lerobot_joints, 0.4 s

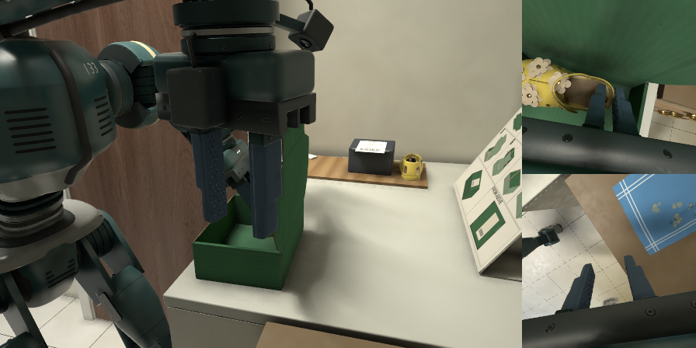R joints 107 22 -87 62 -80 105 -43, 561 -145 253, 0 1 -100, 100 -9 0, 40. L joints 92 37 -95 132 -124 99 113, 417 133 108, 55 16 -82, 32 -95 3, 11. Torso joints 344. Base. Camera 722 -371 382, -49 80 -33, 86 51 -3
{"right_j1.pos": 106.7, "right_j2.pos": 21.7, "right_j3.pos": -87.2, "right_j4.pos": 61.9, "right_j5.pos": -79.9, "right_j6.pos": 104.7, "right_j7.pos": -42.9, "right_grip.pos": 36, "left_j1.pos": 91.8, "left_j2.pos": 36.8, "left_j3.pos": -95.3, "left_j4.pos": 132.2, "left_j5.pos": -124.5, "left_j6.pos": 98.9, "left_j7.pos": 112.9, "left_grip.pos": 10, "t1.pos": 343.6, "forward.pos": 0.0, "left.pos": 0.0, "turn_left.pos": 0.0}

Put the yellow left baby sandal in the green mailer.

{"right_j1.pos": 106.7, "right_j2.pos": 21.7, "right_j3.pos": -87.2, "right_j4.pos": 62.0, "right_j5.pos": -79.9, "right_j6.pos": 104.7, "right_j7.pos": -42.9, "right_grip.pos": 36, "left_j1.pos": 85.7, "left_j2.pos": 36.6, "left_j3.pos": -100.6, "left_j4.pos": 129.8, "left_j5.pos": -134.1, "left_j6.pos": 95.3, "left_j7.pos": 114.2, "left_grip.pos": 7, "t1.pos": 343.7, "forward.pos": 0.0, "left.pos": -0.1, "turn_left.pos": 0.0}
